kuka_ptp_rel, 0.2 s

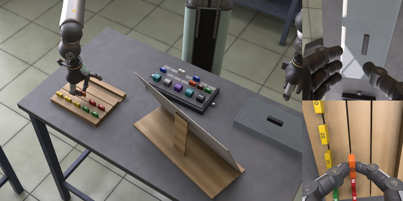R joints 88 50 -122 63 -62 16 -47, 551 -493 938, -6 2 -100, -89 46 7, 3, tips 0 -12 144, 23 88 140, 0 9 145, -23 88 140. L joints 105 33 -124 82 -70 17 -69, 587 277 1056, -6 3 -100, 89 -45 -7, 29, tips 0 24 145, 23 -23 147, 0 -23 147, -23 -23 147. Torso joints 891. Base. Camera 1553 -99 2075, -65 -8 -76, -11 99 -1

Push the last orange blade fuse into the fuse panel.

R: PTP_REL {A1 2.77, A2 2.38, A3 1.14, A4 5.95, A5 -2.54, A6 -2.37, A7 2.27}
R: GRIP(0.0)
R: SET_index({index_x 0.0, index_y -2.8, index_z 1.3})
R: SET_middle({middle_x 0.0, middle_y 1.1, middle_z 1.1})
R: SET_ring({ring_x 0.0, ring_y -4.2, ring_z 2.6})
L: GRIP(29.8)
